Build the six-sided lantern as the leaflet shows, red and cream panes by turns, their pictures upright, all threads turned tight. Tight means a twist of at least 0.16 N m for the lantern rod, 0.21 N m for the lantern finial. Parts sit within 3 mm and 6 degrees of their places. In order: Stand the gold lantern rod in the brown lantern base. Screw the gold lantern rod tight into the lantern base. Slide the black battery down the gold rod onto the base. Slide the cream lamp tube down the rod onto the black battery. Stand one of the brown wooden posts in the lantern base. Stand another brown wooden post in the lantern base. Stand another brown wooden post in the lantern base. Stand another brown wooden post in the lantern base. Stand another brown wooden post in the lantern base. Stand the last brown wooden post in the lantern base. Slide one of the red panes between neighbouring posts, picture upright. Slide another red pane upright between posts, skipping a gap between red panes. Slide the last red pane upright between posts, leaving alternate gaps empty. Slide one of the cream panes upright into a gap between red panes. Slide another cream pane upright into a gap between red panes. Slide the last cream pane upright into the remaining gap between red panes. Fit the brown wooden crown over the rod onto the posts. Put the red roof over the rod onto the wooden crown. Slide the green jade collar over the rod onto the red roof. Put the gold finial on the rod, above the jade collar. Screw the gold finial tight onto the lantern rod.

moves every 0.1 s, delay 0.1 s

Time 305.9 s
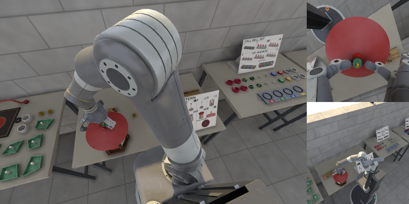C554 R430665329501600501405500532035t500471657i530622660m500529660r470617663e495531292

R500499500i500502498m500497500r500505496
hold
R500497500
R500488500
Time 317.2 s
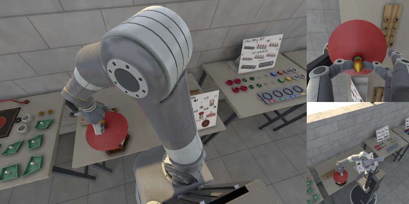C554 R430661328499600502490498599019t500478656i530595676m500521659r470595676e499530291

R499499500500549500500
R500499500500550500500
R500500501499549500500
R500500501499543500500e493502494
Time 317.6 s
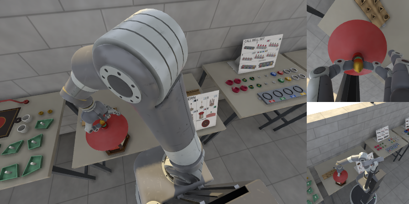C554 R430661328501600502562498579020t500478656i530595676m500521659r470595676e497530289

R500500500500534500500t500509496m500483492
R500500500500523500500t500503499m500495498
R500500500500513500500t500499500m500501500
R500500500500506500500t500498500m500502500
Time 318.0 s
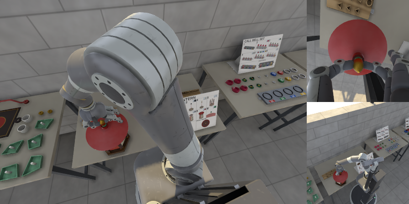C554 R430661329501600501591498542021t500478657i530595676m500522659r470595676e495531287

Rt500497500m500502500
Rt500495500i500502499m500503500r500502499
Rt500493500i500515492m500504500r500514493
Rt500495501i500522487r500520489
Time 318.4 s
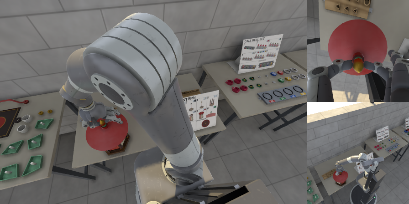C554 R430661329502600501592498539028t500474657i530596676m500525660r470596675e495531287

Ri500522486r500517490
R500500500500497500500i500514490r500515489
R502500500500485500500i500509493r500511491
R503500500500471500500i500505495r500509493
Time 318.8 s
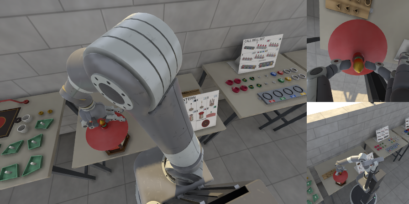C554 R430661329502600501590498544035t500470658i530620661m500528660r470617663e495531287

R502499500500460500500
R500499501500453500500i500504497
R499500501500450500500
R500500500500450500500
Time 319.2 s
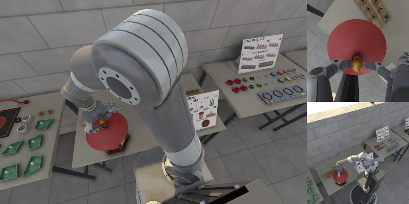C554 R430661329501600502544498590035t500470658i530622659m500528660r470625657e497530288

R500500500500451500500i500502498
R499499500500452500500
R499500500500453500500
R500500500500452500500
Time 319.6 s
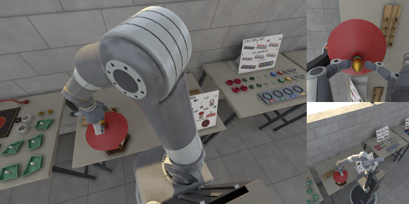C554 R430661329499600502470498595035t500470658i530625657m500528660r470624657e498530290

R500500499500452500500
R500500499500453500500
R500500500500453499500
R500500500500452499500
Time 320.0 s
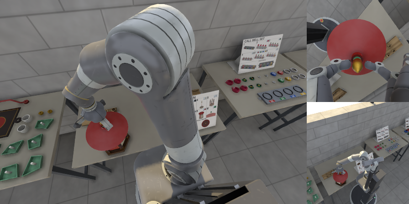C554 R430661329498600501413498550035t500470658i530625656m500528660r470624657e500530293

R500500499499452500500
R500499499499452500500
R500499500500453500500
R500500500500453500500
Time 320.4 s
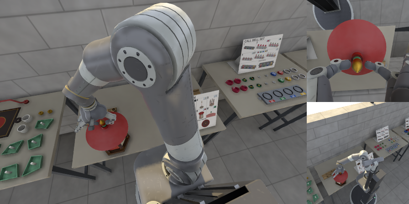C554 R430661328498600499403498477035t500470658i530625656m500528660r470624657e501530295

R501500500500453500500
R501500500500452500500
R501500499500452500500
R500500499500452500500
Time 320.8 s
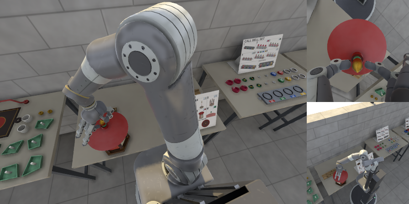C554 R430661328499600499444498417035t500470658i530625656m500528660r470624657e502530298

R500500500500451500500
R501500500500455500500t500508500m500493500
R501500500500465500500t500501500i500499501m500498500
R500500500500477500500t500506498i500495504m500491497r500498502
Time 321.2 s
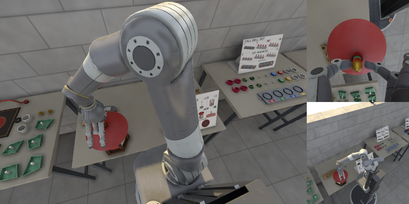C554 R430661328500600498512498401030t500472658i530625656m500525660r470624657e503531301

R500500500500490500500t500510495i500493506m500484492r500495505
Rt500515492i500493506m500477487r500491507
Ri500492506m500481489r500491507
Rt500516493i500492506m500479489r500492506
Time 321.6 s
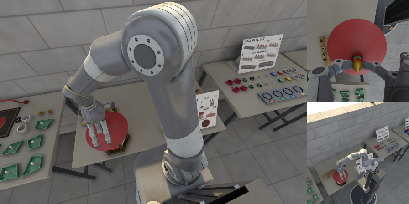C554 R430661328500600498526498404021t500475656i530618662m500520657r470617663e503531302

R500499499500500500500i500492506r500492505
R500499499500502500500i500492505m500478489r500492505
R500500499500513500500i500492505r500492505
R500500499500527500500i500492505r500492505
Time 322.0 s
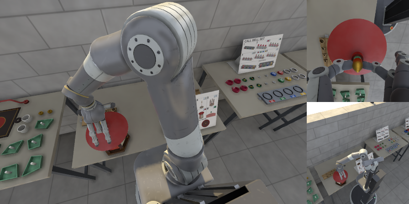C554 R430661328500600498522498403020t500476657i530608669m500520658r470608669e503531302

R500500499500539500500i500492505r500492505e497498491
R500500499500546500500
R500500499500549500500
R500500500500549500500
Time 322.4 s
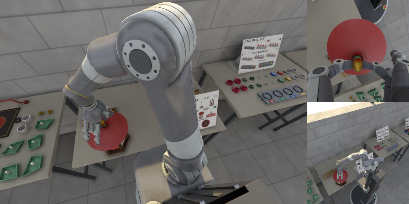C554 R430661328499600498462498408020t500476657i530600674m500520658r470600675e502531299

R499500499500549500500
R499500500501549500500
R500500500500549500500
R500500500500549500500
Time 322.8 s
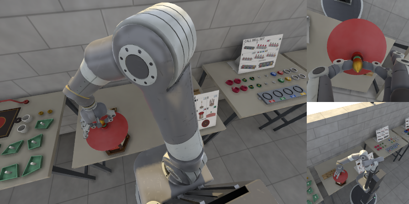C554 R430661328498600499408498460020t500476657i530599675m500520658r470599675e501530296

R500500500500549499500
R500500500500549499500
R500500500500549500500
R500500500500549500500
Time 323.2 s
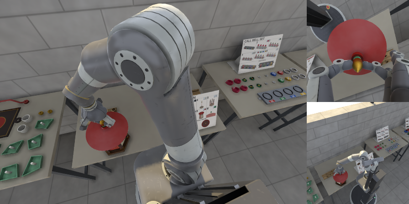C554 R430661329498600500406498535020t500476657i530599675m500520658r470599675e500530294

R500500500500548500500
R500500500500548500500
R500500500500549500500
R500500500500549500500
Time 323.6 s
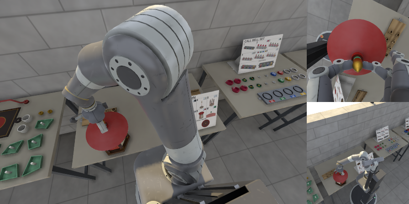C554 R430661329499600502456498590020t500476657i530599675m500520658r470599675e499530292

R501500500500549500500
R501500500499549500500
R501500500499549500500
R501500500500549500500
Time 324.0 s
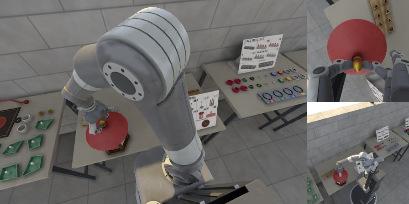C554 R431661329500600502531498595020t500476657i530599675m500520658r470599675e498530290

R501500500500547500500
R501500500500541500500
R501500500500533500500t500510495m500485492
R501500500500522500500t500502499m500496499
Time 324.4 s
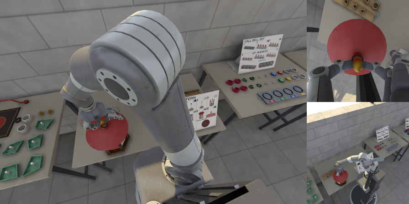C554 R431661329502600501584498554020t500476657i530599675m500520658r470599675e496530288

R501500500500512500500t500499500m500501500
R501500500500505501500t500498500m500502500
Rt500497500m500503500
Rt500495500i500503498m500504500r500503498
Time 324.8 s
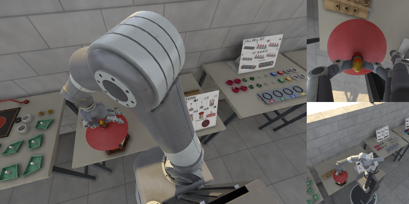C554 R431661329501600501592498539025t500474657i530599675m500522659r470599675e496530287

R500500500t500495501i500514491m500505501r500514491
Ri500519487r500516490
Rt500498500r500516489
R500500500500496500500t500500499i500513490r500513490
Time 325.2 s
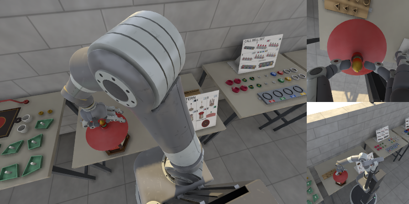C554 R431661329501600501592498540034t500469658i530613666m500527659r470612667e496530287

R500500500500483500500t500501500i500508493r500510492
R500500500500470500500i500506495
R500500501500460500500t500500501
R499500501500452500500i500502499r500501499e501500501
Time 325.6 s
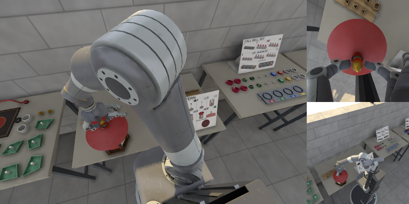C554 R431661329501600501574498567034t500470658i530623658m500527660r470624658e496530288

R499499500500450500500
R499499499500450500500
R500500500500451500500
R500500501500452500500
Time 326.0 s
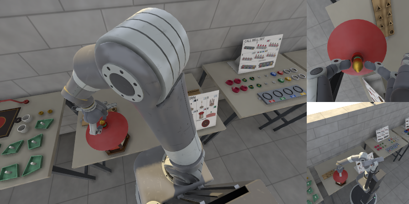C554 R430661329500600502505498600034t500470658i530625657m500527660r470624657e497530289

R500500500500452500500
R500500499500452500500
R500500500500453500500
R500500500500453500500
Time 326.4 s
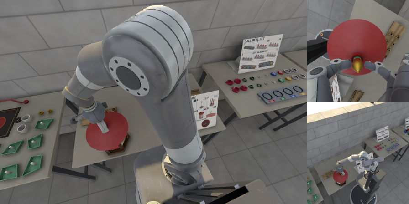C554 R430661329498600502436498577034t500470658i530625657m500527660r470624657e499530291

R500500500500453499500
R500500499500452499500
R500500499500452500500
R500499500500453500500
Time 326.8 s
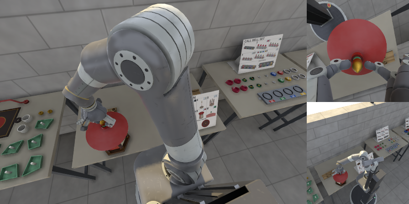C554 R430661328498600500401498512034t500470658i530625657m500527660r470624657e500530294

R500499500500453500500
R500500500500452500500
R500500499500452500500
R501500499500453500500
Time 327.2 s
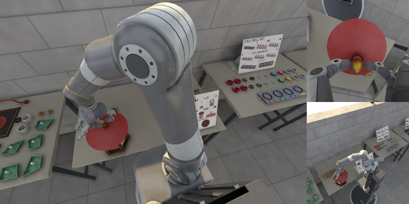C554 R430661328498600499419498441034t500470658i530625657m500527660r470624657e501530296

R501500500500453500500
R500500500500452500500
R500500500500451499500
R501500500500456499500t500509500m500492501
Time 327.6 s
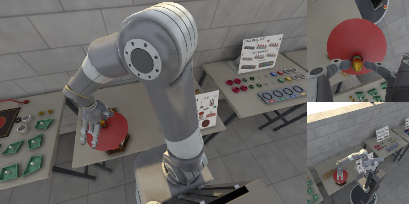C554 R430661328499600499481498402034t500470658i530625657m500527660r470624657e503531299

R501500500500465500500t500502499m500498499
R500500500500478500500t500507497i500497502m500490496r500495504
R500500499500491500500t500498500i500500499m500495500r500501500
Ri500501499m500500501
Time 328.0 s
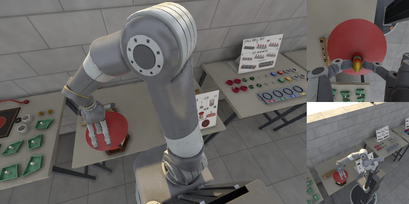C554 R430661328501600498526498404024t500474657i530623659m500522658r470622659e503531302

Rt500504498i500499501m500494498r500499501
Rt500512494i500495505m500484491r500494505
R500501501500508500500t500516492i500493506m500478487r500492506
R500500500500522500500i500492506r500492506
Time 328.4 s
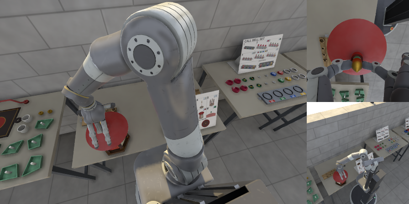C554 R430661328501600498525498403022t500474657i530621660m500520658r470620661e503531302

R500499500500535500500t500516493i500492506m500477488r500492506
R500499500500544500500i500492506r500492505
R500499500500548500500i500492505r500492505
R500500500500549500500i500492505m500476487r500492505
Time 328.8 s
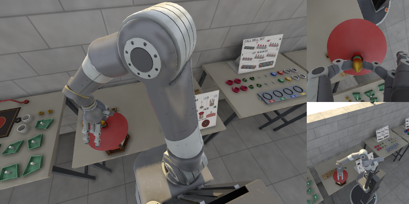C554 R430661328500600498468498405021t500475657i530612667m500520659r470610668e502531300

R500500500500549500500i500492505r500492505
R500500500500549500500i500492505r500492504
R500500500500548500500i500493504r500491504
R500500500500548500500i500496502r500493504
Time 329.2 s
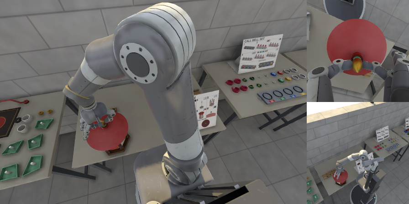C554 R430661328499600499411498454021t500475657i530602673m500520659r470600673e501530297

R500500500500549500500
R500500500500549500500i500498500e496499491
R500500500500549500500
R500500500500549500500i500497501r500499500
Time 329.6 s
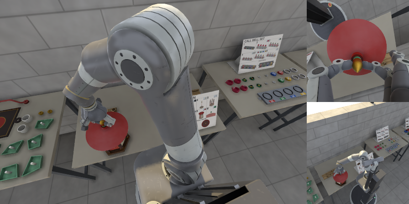C554 R430661329498600500404498528021t500475657i530598675m500520659r470595676e500530294

R501500500500549500500
R501500500500548500500
R501500500500548500500
R501500500500549500500
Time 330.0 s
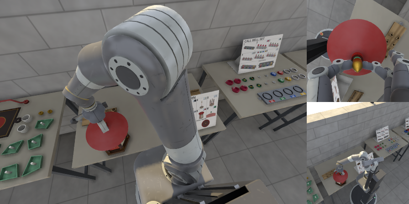C554 R430661329499600501450498586021t500475657i530596676m500520659r470594676e499530292

R501500500500549499500
R500500500500549499500
R500500500500549500500
R501500499500549501500
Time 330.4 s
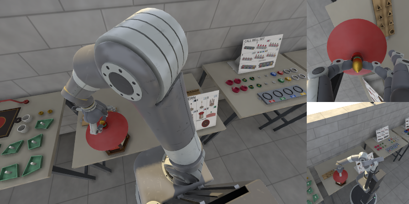C554 R430661329501600502524498597021t500475657i530596676m500520659r470594676e497530290

R501500499500548500500
R501500500500543500500
R500500500500536500500t500513494i500499500m500479489
R500500499500526500500t500506498m500491496
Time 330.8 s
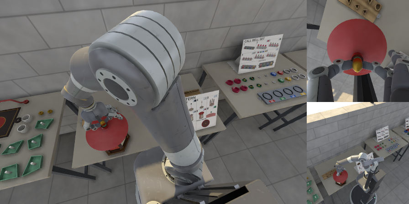C554 R431661329501600501581498559021t500475657i530596676m500520659r470594676e496530288

R500500500500516500500t500499500i500501500m500500501
R501500500500508500500t500498500i500501500m500501500
Rt500497500m500502500
Rt500496500m500503500
